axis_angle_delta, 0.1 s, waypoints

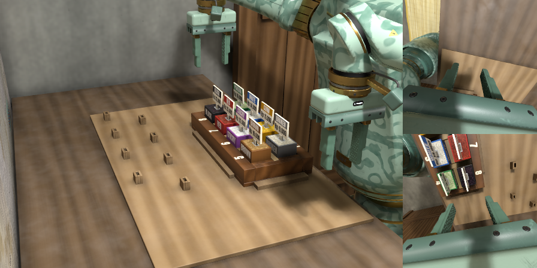R 418 -243 191, 0 0 -100, 100 -2 0, 62. L 393 266 158, 0 1 -100, 100 -2 0, 45. Base. Camera 865 855 541, -32 -85 -42, -93 36 -1

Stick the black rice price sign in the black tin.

right position: -0.1 -3.5 3.3; rotation: 0.77 0.08 0.64 0.6; gripper: 7.0
left position: 0.0 0.0 0.1; rotation: -0.80 -0.05 0.59 0.1
base: 0.0 0.0 0.0
